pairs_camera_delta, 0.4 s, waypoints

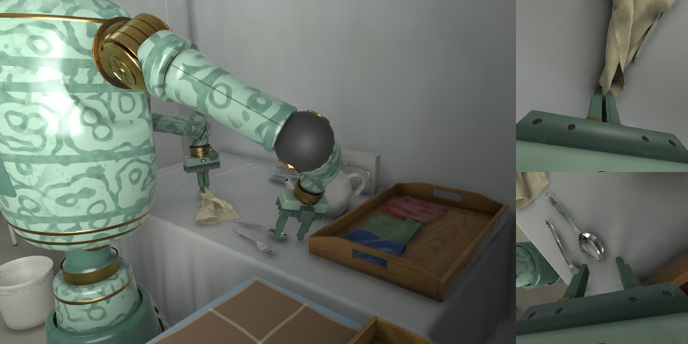R 78 152 1023, -28 79 54, 95 13 29, 50. L -177 61 1374, 7 96 27, -92 17 -35, 4. Base. Camera 495, -5 -95 -31

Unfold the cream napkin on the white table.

R: position x=-4 y=-23 z=-8 rotation rx=-0.1 ry=+0.5 rz=-4.0 grip=+4 | L: position x=+0 y=+0 z=+0 grip=+1
